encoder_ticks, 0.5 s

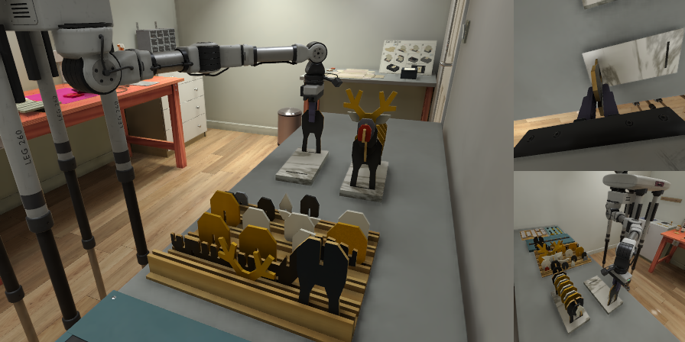R joints -77 89 89 49 91 90 27, 657 543 153, 0 0 -100, 2 -100 0, 13. Torso joints 676. Base. Camera 955 -640 493, -37 83 -41, 92 40 -2
1171,3065,3057,2606,3085,3077,2353,13,676,0,0,2048

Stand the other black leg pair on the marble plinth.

1159,3136,3024,2667,3046,3146,2302,13,676,0,0,2048
